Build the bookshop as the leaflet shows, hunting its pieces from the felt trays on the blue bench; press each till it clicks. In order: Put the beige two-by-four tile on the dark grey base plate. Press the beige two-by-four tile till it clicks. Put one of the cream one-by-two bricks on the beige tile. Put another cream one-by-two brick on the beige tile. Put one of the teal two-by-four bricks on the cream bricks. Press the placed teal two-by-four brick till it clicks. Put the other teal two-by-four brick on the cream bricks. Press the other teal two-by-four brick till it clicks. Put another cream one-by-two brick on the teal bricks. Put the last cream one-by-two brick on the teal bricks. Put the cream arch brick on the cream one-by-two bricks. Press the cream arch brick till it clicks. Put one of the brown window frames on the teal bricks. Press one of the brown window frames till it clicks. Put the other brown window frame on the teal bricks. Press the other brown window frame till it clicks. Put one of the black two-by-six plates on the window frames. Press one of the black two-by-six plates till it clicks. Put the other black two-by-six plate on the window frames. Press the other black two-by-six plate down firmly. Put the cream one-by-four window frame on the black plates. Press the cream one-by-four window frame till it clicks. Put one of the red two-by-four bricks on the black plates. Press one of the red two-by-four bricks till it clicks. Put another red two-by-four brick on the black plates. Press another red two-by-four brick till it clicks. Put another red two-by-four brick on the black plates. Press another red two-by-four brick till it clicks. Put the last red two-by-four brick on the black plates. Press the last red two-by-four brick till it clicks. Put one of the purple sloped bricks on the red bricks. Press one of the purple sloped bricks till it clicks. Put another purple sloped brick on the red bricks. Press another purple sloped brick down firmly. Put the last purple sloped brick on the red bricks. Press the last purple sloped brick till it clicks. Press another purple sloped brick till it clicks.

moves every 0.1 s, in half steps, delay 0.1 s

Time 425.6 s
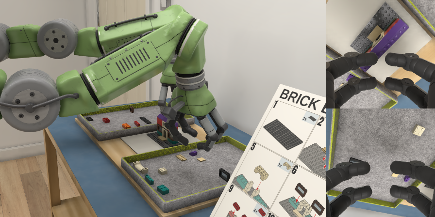C518 R521582439515597520421500561024t518480630i518520630m482520630r482480630e443547403 L510583494500600500528500596007t519512631i518489630m482488630r482513630e433530487

L482508545501406498500t500496500i500505500m500505500r500496500
L482506536501418498500t500496500i500505500m500505500r500496500
L485504526500438500500t500496500m500504500r500496500
L489502517500458500500t500496500r500495500
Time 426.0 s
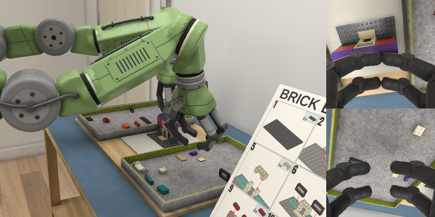C518 R521582439515597520421500561024t518480630i518520630m482520630r482480630e443547403 L507585503500600500465500594000t519508631i518494631m482494631r482509630e430529491

L493504510500480500500t500498498i500504498m500503498r500497498
L495508504t500498498i500505498m500504498r500496498
L497514501500500500500t500498498m500505498
L496520500i500505498
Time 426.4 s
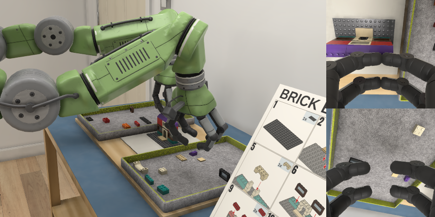C518 R521582439515597520421500561024t518480630i518520630m482520630r482480630e443547403 L506587504500600500453500588000t519507631i518495631m482495631r482507630e429529492

L494526499m500504498
L492534498t500495497i500508496m500508495r500492496
L492536498t500488493i500517489m500517487r500483488
L492530498t500483490i500524483m500525479r500475480
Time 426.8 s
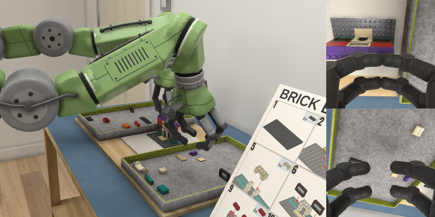C518 R521582438515597520421500561024t518480630i518520630m482520630r482480630e443547403 L506588504501600500453500588000t519507628i518496628m482495631r482507630e429530492

L496510500
L497490501t500484491i500523484
L498476499t500491495i500515490m500516487r500484488
L498468499t500504500i500498498m500498497r500500497
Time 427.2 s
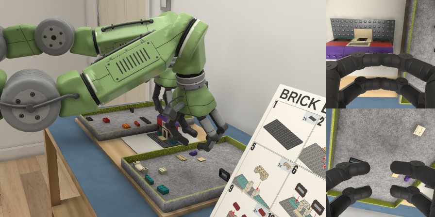C518 R522583439515597520421500561024t518480630i518520630m482520630r482480630e443547403 L506588505499600500453500588000t519506629i518496629m482496630r482506630e430529492

L496468498t500513502i500486501m500485501r500512501
L496474498t500514502i500484502m500484501r500514502
L498482499m500487502r500512502
L497490501t500504500i500493501
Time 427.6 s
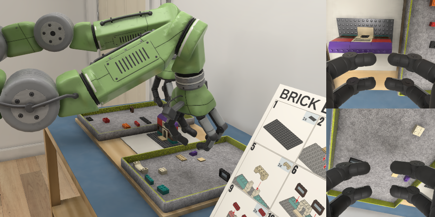C518 R521582439515597520421500561024t518480630i518520630m482520630r482480630e443547403 L506582504500600500453500588018t519518631i518484630m482484630r482516630e429527492

L497496501
hold
hold
hold
L485494512501504498500t500502500i500498500m500498500r500502500
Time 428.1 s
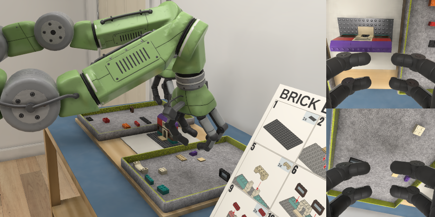C518 R521582439515597520421500561024t518480630i518520630m482520630r482480630e443547403 L506581504500600500453500588024t519520631i518480631m482480631r482520630e429526492

L470490527501510494500t500508500i500493500m500492500r500508500
L450486549503516490500i500492500r500508500
L434486563504522488500i500494500
L421488574505526487500
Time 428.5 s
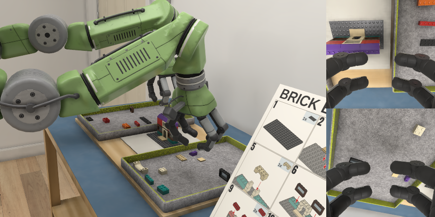C518 R522582439515597520421499561024t518480630i518520630m482520630r482480630e443547403 L501580509504600501459501591035t519526631i518475631m482475631r482525631e423529493

L414494580503528486500
L412502583503530486500
L415508582505530487500
L423514575505526487500
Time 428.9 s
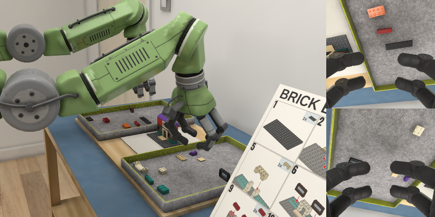C518 R521582439515597520421499561024t518480630i518520630m482520630r482480630e443547403 L485578525515599501477502597040t519528631i518472631m482472631r482528631e406536496

L430516565505524489500
L448516548504518493500
L464512531503512495500
L483506516
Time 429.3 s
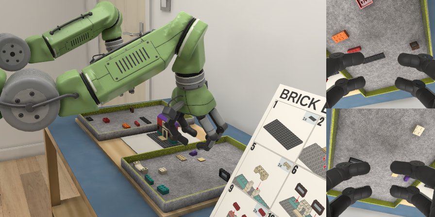C518 R521582439515597520421500561024t518480630i518520630m482520630r482480630e443547403 L471581539523597501494500600040t519528631i518472631m482472631r482528631e395542497

L493502505
hold
hold
hold
hold
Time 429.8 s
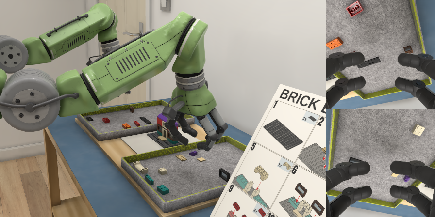C518 R521582439515597520421500561024t518480630i518520630m482520630r482480630e443547403 L469582541524597501496500600040t519528631i518472631m482472631r482528631e393543497

hold
L499498497
hold
hold
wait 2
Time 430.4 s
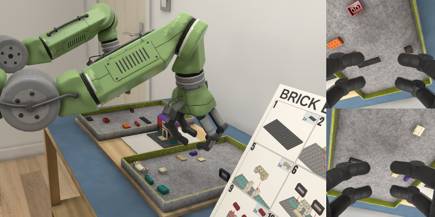C518 R521582439515597520421500561024t518480630i518520630m482520630r482480630e443547403 L469582541524597501496500600040t519528631i518472631m482472631r482528631e393543497

hold
hold
hold
hold
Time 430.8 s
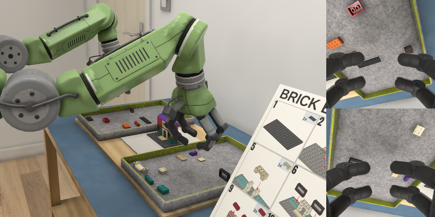C518 R521582439515597520421500561024t518480630i518520630m482520630r482480630e443547403 L469582541524597501496500600040t519528631i518472631m482472631r482528631e393543497

hold
hold
hold
hold
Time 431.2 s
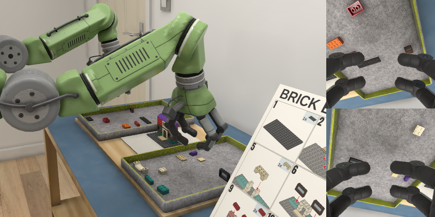C518 R521582439515597520421500561024t518480630i518520630m482520630r482480630e443547403 L469582541524597501496500600040t519528631i518472631m482472631r482528631e393543497

done
